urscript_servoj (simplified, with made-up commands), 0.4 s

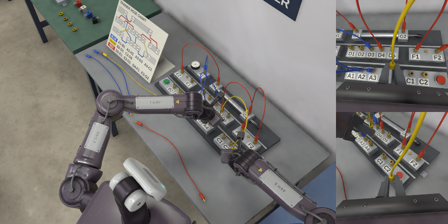R joints 123 57 -124 126 -46 -18 132, 528 -153 120, 61 23 -76, 37 -93 1, 12. L joints 108 11 -107 79 -57 -8 127, 655 -37 134, 56 -18 -80, -48 -87 -14, 12. Torso joints 640. Base. Camera -191 -251 1333, 52 28 -80, 43 -90 -4
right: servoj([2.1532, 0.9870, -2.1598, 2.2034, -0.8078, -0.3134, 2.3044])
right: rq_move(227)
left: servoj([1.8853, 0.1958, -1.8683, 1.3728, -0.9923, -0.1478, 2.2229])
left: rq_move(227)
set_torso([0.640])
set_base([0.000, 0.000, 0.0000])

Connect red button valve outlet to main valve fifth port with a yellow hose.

right: servoj([2.0539, 0.8831, -2.1348, 2.0551, -0.6951, -0.3541, 2.2698])
right: rq_move(255)
left: servoj([1.7742, 0.1244, -1.8755, 1.1944, -0.8064, -0.2509, 2.3025])
left: rq_move(254)
